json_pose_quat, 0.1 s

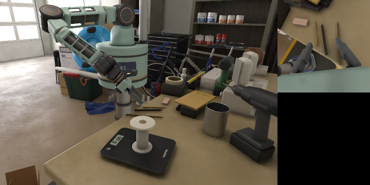R 470 56 63, 9 70 -71, 99 -12 0, 66. Camera 1264 -71 424, -92 13 -38, 14 99 1
{"arm": {"position": [0.470, 0.056, 0.063], "rotation": [0.253, -0.692, -0.611, -0.288], "gripper": 0.066}}

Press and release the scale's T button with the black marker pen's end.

{"arm": {"position": [0.468, 0.056, 0.035], "gripper": 0.026}}
